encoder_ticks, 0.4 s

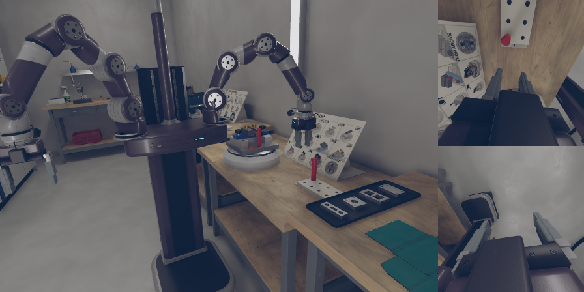R joints 54 14 24 104 0 38 -54, 269 -479 255, 0 0 -100, 0 -100 0, 94. L joints 64 23 34 91 -1 33 -70, 227 538 183, -1 0 -100, -13 -99 0, 38. Torso joints 729. Base. Camera 1073 -214 537, -89 35 -30, 39 92 -6
2666,2210,2317,3233,2048,2482,1429,94,2777,2310,2430,3085,2032,2419,1250,38,729,0,0,2048

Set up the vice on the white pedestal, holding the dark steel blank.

2666,2210,2317,3233,2048,2481,1429,94,2707,2427,2396,2967,2048,2451,1216,38,729,0,0,2048
